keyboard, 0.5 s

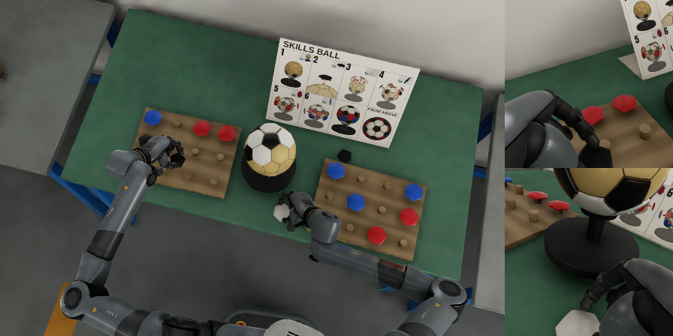R 102 1530 385, -41 91 -7, -5 6 100, 24, tips 17 18 124, 26 74 125, 6 44 75, -13 40 67. L -230 1426 522, 40 91 -8, -21 0 -98, 12, tips 16 -27 123, 25 -65 125, 6 -45 63, -14 -42 56. Base. Camera 2334, 0 95 33, 100 0 0

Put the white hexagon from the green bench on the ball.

R> f4 L> x12
